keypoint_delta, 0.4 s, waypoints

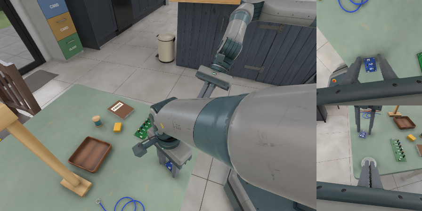R 127 472 438, -48 69 -54, -75 0 66, 4. L 10 531 240, 0 100 0, -67 0 74, 51. Camera 544, -3 71 71, 100 5 0

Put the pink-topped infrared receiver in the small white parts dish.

R481517480497500503503500497 L499470501498499503504499497
